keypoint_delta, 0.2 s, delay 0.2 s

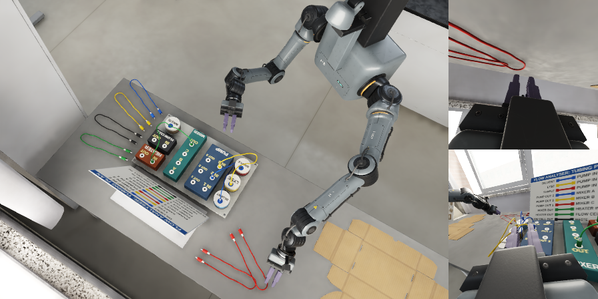R 73 1326 718, -16 0 -99, -99 0 16, 20. L 237 1439 121, -33 67 -67, 90 0 -44, 18. Base. Camera 2249, 4 91 42, 100 -4 0

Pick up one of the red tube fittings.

R500500500 L487527486507501498506501496 B500500500
